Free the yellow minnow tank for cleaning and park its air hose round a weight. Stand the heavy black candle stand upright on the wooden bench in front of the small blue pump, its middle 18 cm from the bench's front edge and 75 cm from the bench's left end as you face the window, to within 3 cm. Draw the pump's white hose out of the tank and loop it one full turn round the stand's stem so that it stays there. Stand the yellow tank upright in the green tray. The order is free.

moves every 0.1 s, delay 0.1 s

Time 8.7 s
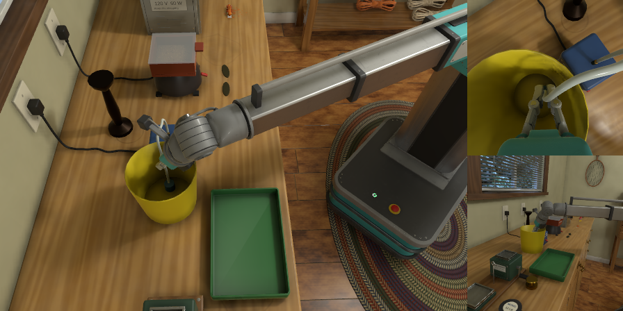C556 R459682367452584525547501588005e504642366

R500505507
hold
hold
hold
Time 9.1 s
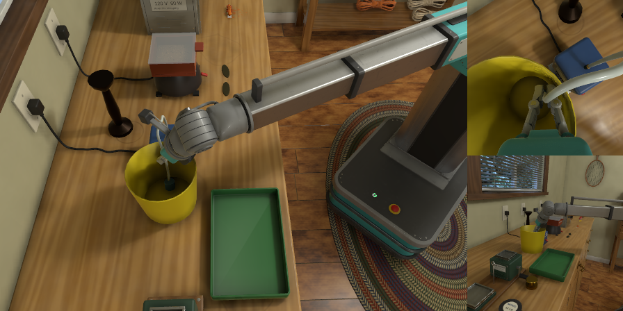C556 R459682370452584525546501589005e504643369

hold
hold
R500501500e500496500
R500494500e500490500
R500486500e500483500
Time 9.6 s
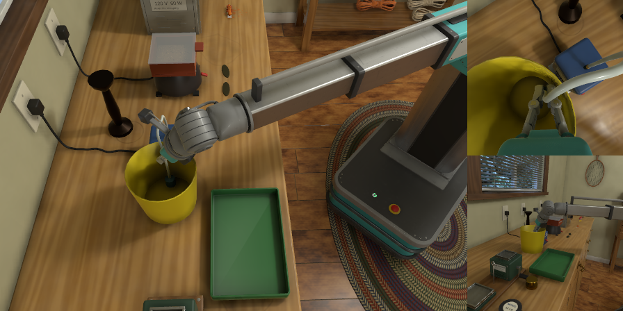C556 R459681370452584525547501589005e504642369

R500480501e501479499
R500475501e503478499
R500476500e502478498
R500477499e501478499
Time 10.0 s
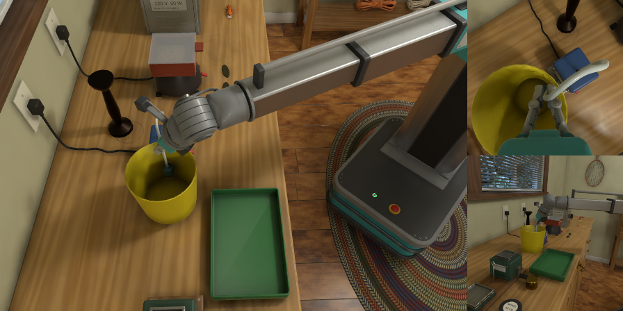C556 R459671370450583526547501588005e505633369

R500478500e500478499
R501478500e501478499
R501478500e501478499
R500478500e500478499
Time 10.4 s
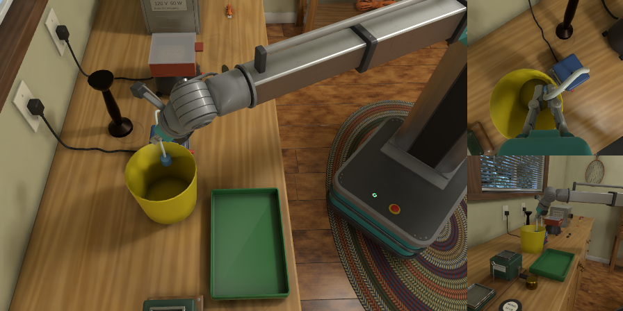C556 R459661370450583525547501588005e505623368

R500481500e498478500
R500487500e497481500
R501495500
hold
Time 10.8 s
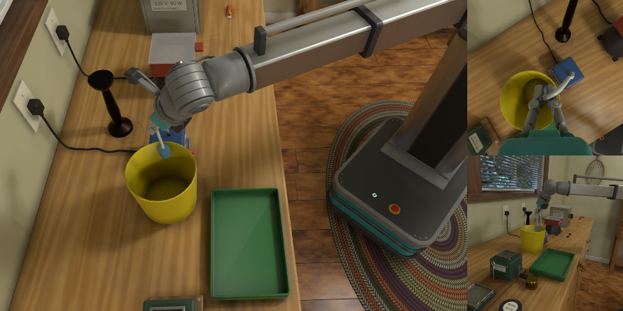C556 R459653370452584524547501589005e504614369

R501505499501500500500
hold
hold
hold
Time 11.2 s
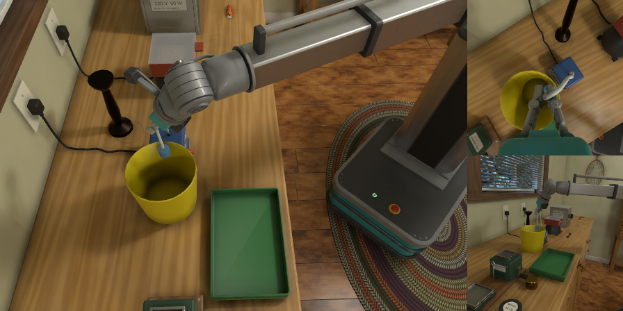C556 R459653370452584525547501589005e504613369

R502502502501500502500
R502501506502500503500
R504498511504500505500
R506496514504499507500
R510494518505498509500
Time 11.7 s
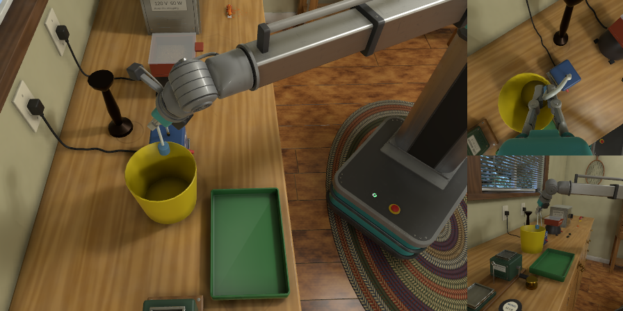C556 R459652372449581527547500588005e506613370

R513493520505497509500
R516496517504495506500
R519499513502494503500
R522503507501495500500
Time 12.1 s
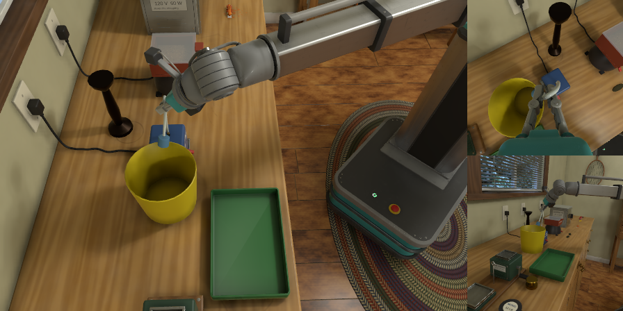C556 R464648380439574528542501591005e516613377

R524507500499496497500
R525512492498498493500
R524515488497499490500
R519516487496501490500
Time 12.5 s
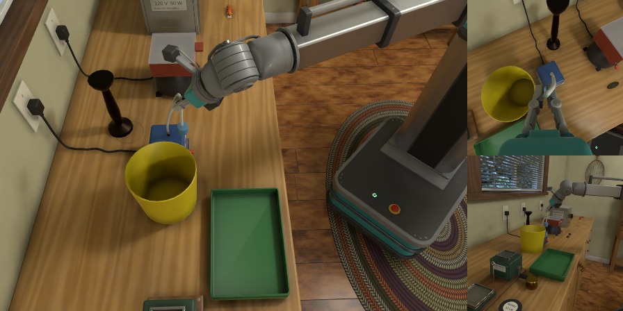C556 R472649382439576523537501593005e524613381

R515515488496502491500
R511512491497502493500
R507510494498501495500
R504507497
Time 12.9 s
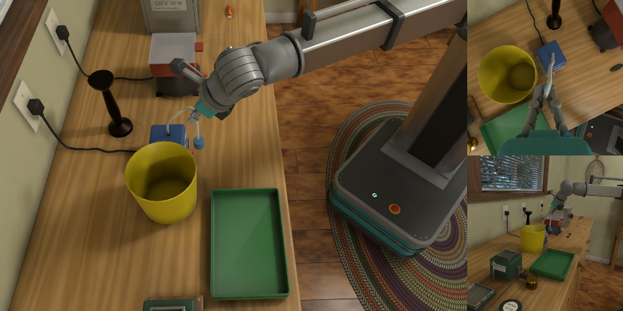C556 R480654376452585520538500592005e525613378

hold
hold
hold
hold
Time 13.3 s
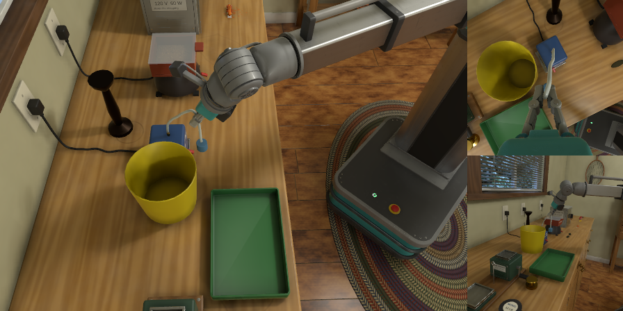C556 R480654375454587519538500592005e525613377

R501506500
R501511500e501508500
R501518500e501515499
R501525499e499519500
R500531500e498522501
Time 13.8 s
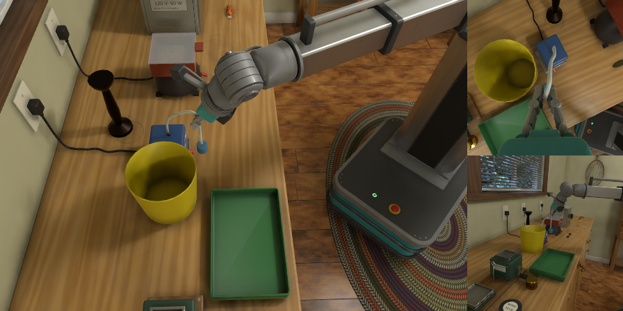C556 R480657375454587519538500592005e525616377

R500533500e497522501
R500533501e497522501
R500533500e498522501
R500532500e498522501
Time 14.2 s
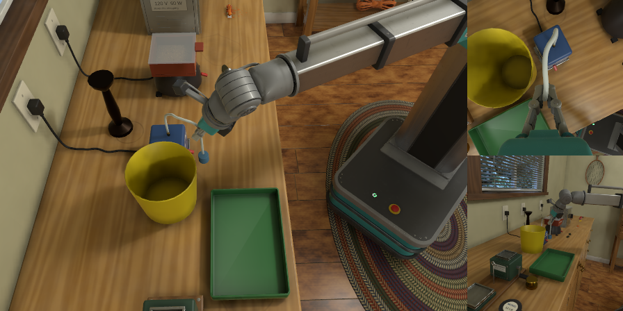C556 R481668375455587519538500592005e524626378

R500532500e499522501
R500532501e499522501
R500531500e499522501
R500528500e500522500
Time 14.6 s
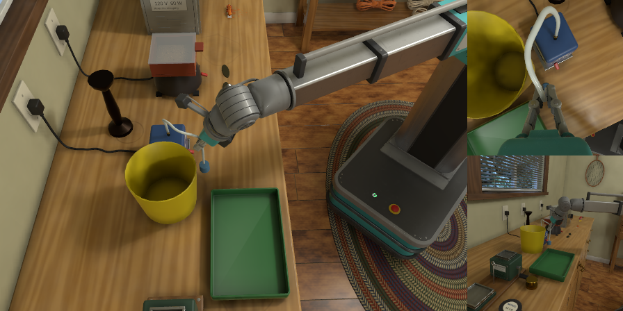C556 R481678375455587519538500592005e524636378

R500522500e501518499
hold
hold
hold
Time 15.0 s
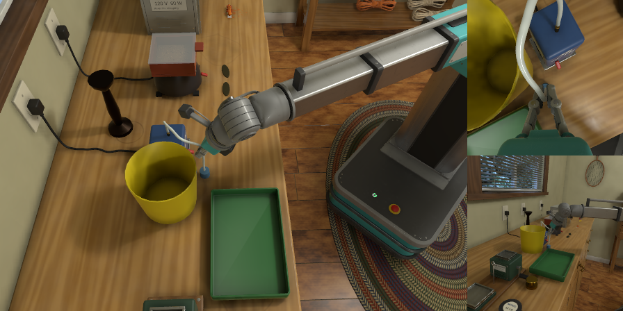C556 R481684375453586519538500592005e525644377

R498506500
hold
R498506500500500499516
R499506500
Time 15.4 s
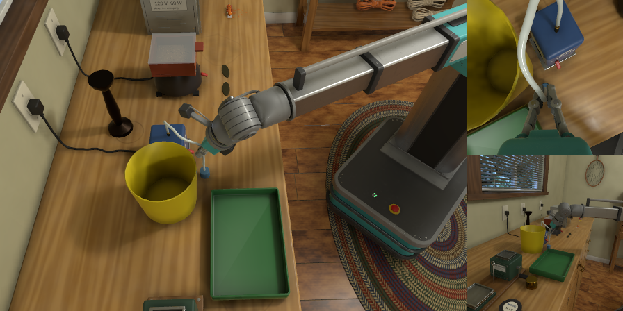C556 R481684375453586519538500592005e525643377

hold
hold
hold
hold
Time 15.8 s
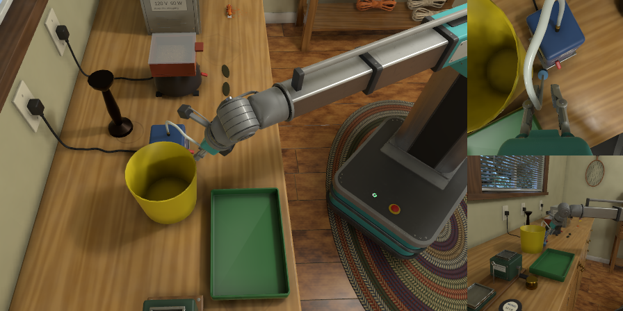C556 R480684375454587519538500592021e525643377

hold
hold
R500504500500500501500
R502503499500499502500
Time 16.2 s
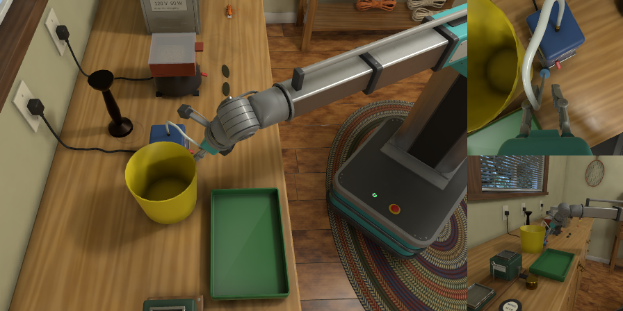C556 R480684375454587519538500592021e525643377

R505501499501496504500
R508498498503492507500
R511494496503490510500
R514492495503488512500
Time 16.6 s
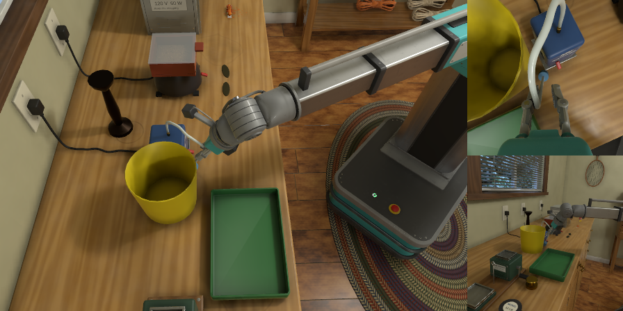C556 R482683375448583518533500595021e529643378

R515490496503487513500
R514490496503487513500
R513490495502488512500
R509493496501491509500
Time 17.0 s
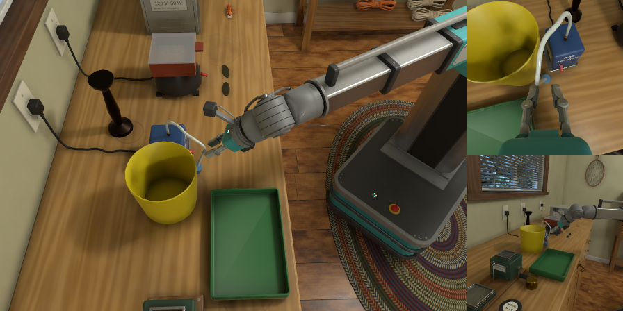C556 R488678373433573511517501599021e543643380

R506497498501494506500
hold
hold
hold
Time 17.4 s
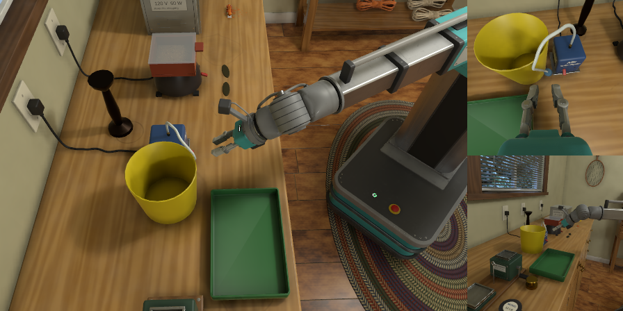C556 R491673372424564504505500600021e550643382

hold
hold
hold
hold
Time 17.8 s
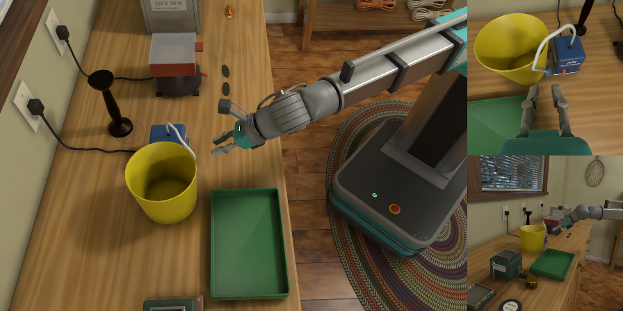C556 R491674372424564504505500600021e550643382

hold
R500504498500498501518
R499503495501496501500
R497502490501492502500
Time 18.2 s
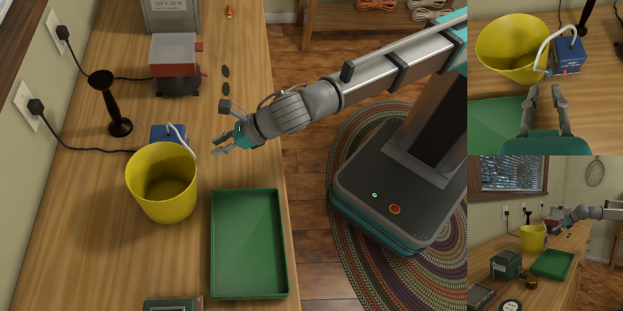C556 R491673371423564502503500600022e550643382

R496501486501488503500
R495499482502485504500
R494498480503483505500
R494498478502483505500
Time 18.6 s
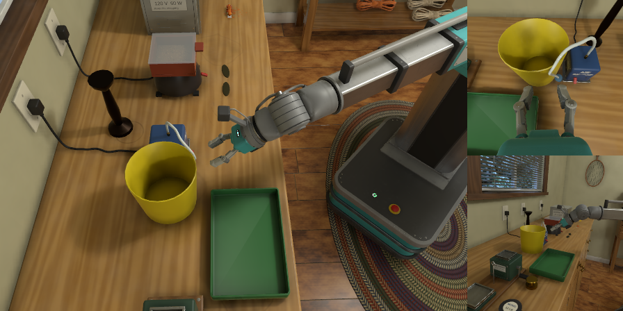C556 R489671364421560489484497599039e549643382

R494498479501483505500
R494498479501483505500
R492499479501483505500
R487499478501486504500
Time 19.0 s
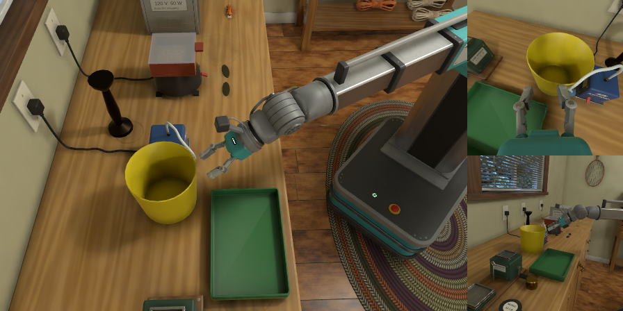C556 R487669355422555470460493591039e547643382

R481500479501489504500
R477502480501493502500
R477503484500496501500
R482504489
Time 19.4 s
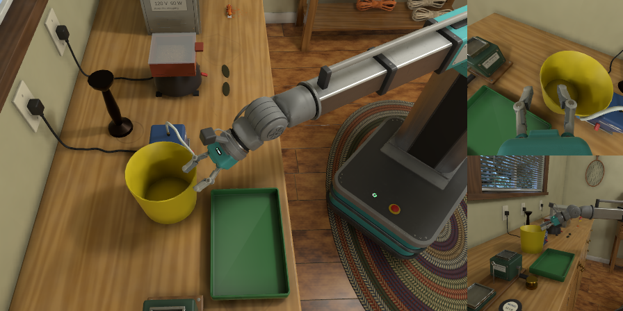C556 R479667347424552460448490585039e538643378

R487504494
R494504497
hold
hold
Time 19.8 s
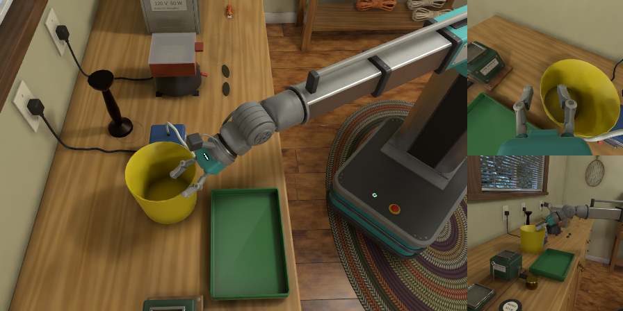C556 R473667343425551459447490584039e532643375

hold
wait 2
R498507499501500498500
R496511497502500496500
R495515496503500493500
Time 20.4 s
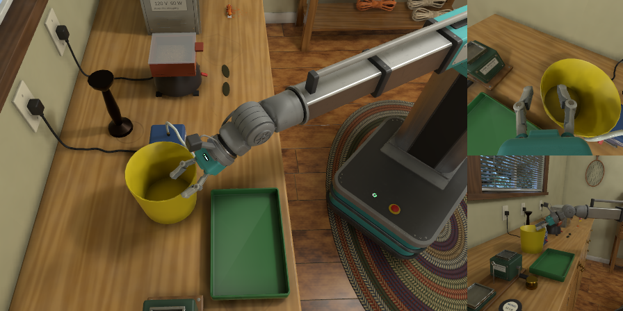C556 R473668343425553459447490584039e531643375

R494519496505500491500
R494523496507500488500
R494524496507500486500
R495522497506500487500
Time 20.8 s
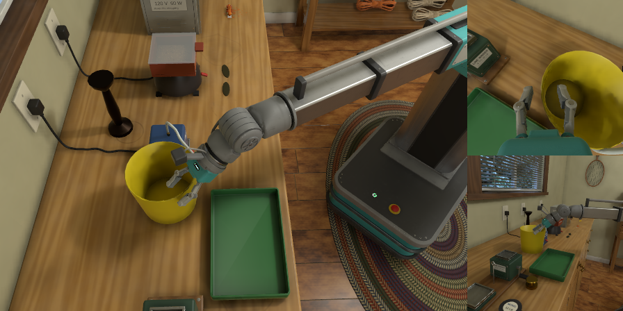C556 R471675341435567464446491583039e525643371

R496519498506500489500
R497516499504500492500
R498512499503500495500
hold
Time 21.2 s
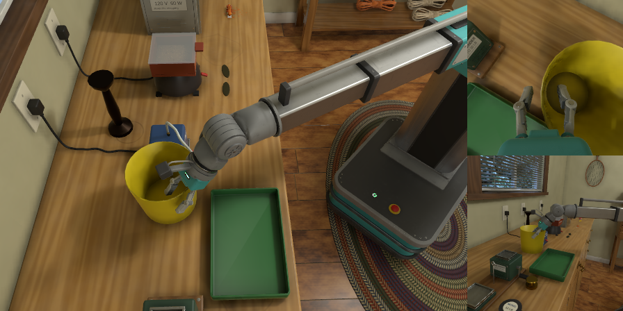C556 R469680340444577469444493583039e518643367

hold
hold
R500504500500500500461
hold
hold
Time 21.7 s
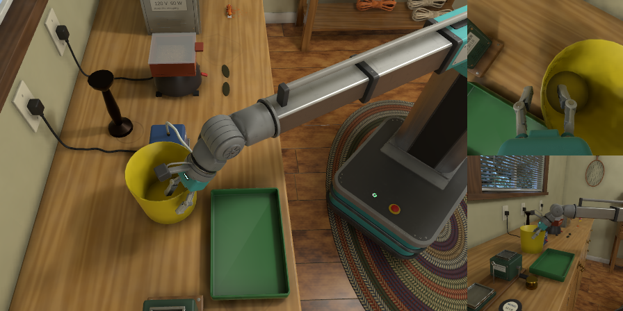C556 R469681340446579470444493583038e517643367

hold
hold
hold
hold
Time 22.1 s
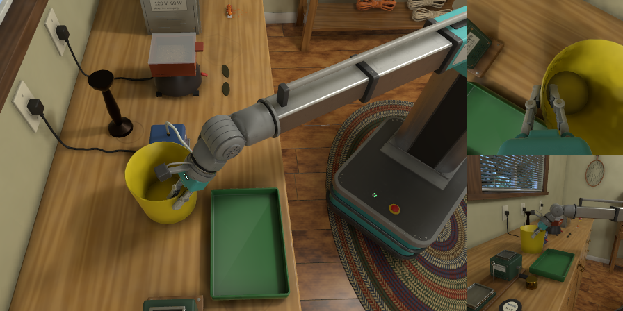C556 R469681340446579470444493583008e517643366

hold
hold
R500504500
hold
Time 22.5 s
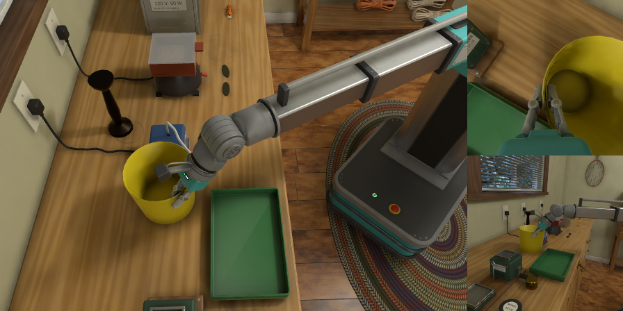C556 R469681340446579470445493583006e517643367

hold
R500502500
R500495500e501491499
R501486501e501483499
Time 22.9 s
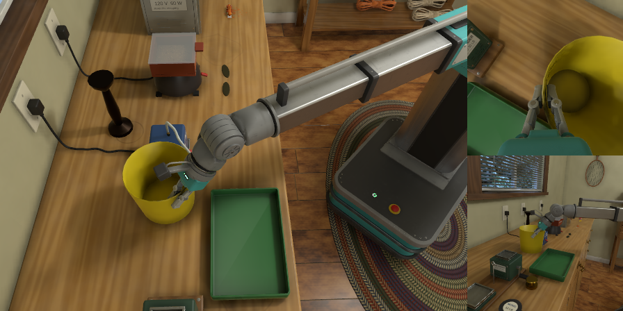C556 R469680340446579470444494583006e517643367

R502479501e503478500
R502476501e505477500
R501478501503500502500e503478500
R502484502e502482499
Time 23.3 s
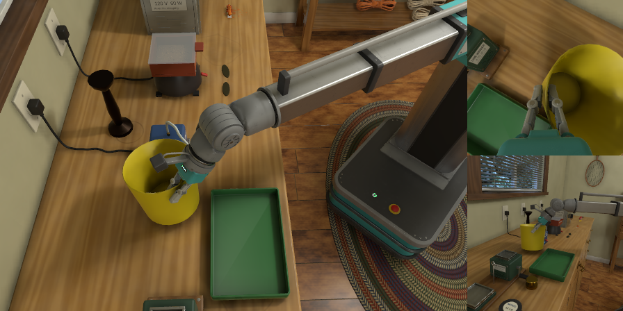C556 R469672340446578469444495583008e517634367

R502493501e500491498
Re500499499
hold
hold
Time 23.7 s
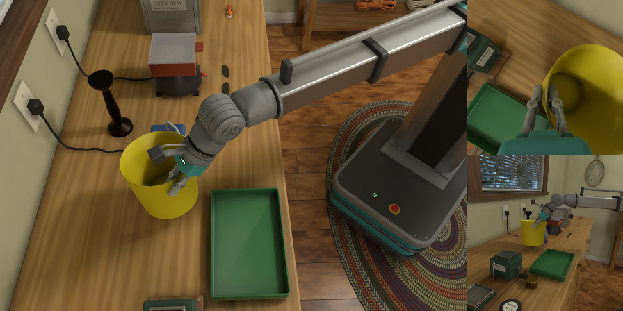C556 R469666340446579470444493583008e517629367

hold
hold
R503503497503500502500
R506503493505500503500
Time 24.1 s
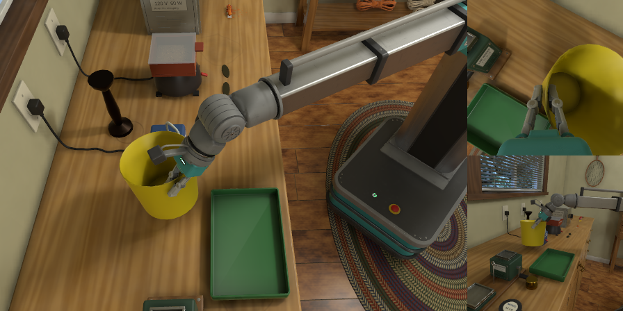C556 R469666340446579470444493583008e517629367

R511503486506500504500
R516503480507499504500
R524503475508498504500
R532503472508497504500
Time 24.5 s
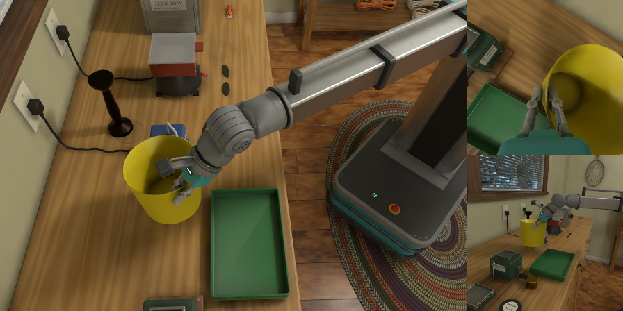C556 R473666334443578475444486582008e522629359

R540502472506495504500
R544502474504494503500
R548503476502493502500
R550503477502492501500
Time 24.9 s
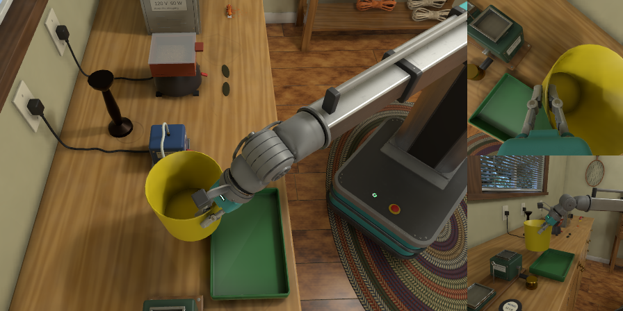C556 R489666322442578477440478577008e537629348

R550503478502492502500
R547503479502493502500
R541504482501494501500
R533504486501495501500
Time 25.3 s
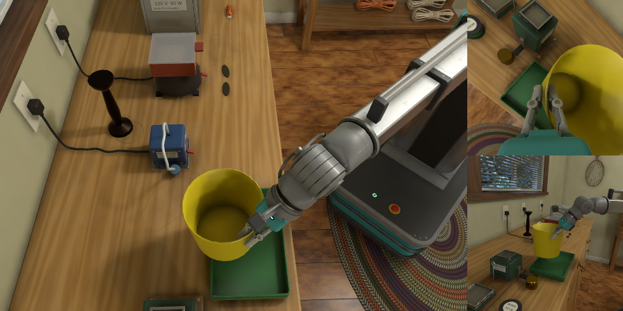C556 R510666312444578471432477569008e556629343

R523503491
R514503494502498502500
R507503497
hold
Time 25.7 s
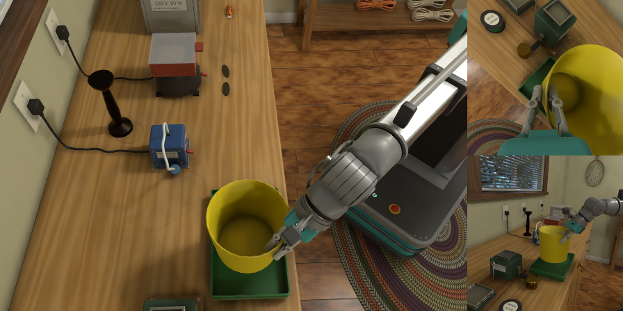C556 R521666308446578468428478566008e565629341

hold
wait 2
R501506502e502504502
R501512502e502511502
R501521501e501516500
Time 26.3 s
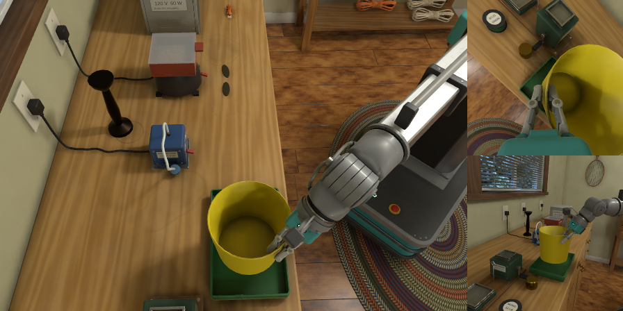C556 R521666307446578468428478565008e565629340

R501527500e500521499
R501529501e500523499
R501526501e501522500
R501521501e503520501
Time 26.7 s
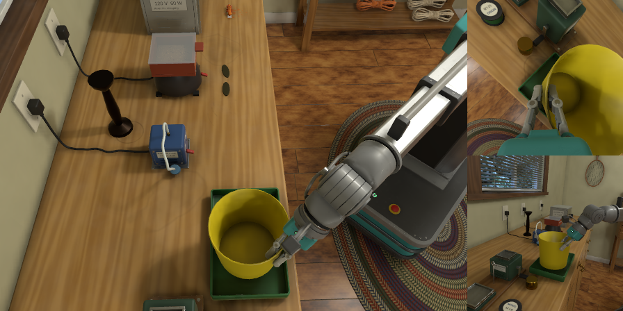C556 R521675307447578468428478565008e565638340

R501512501e501511500
R501505501502500502500e501503500
Re500501500
hold
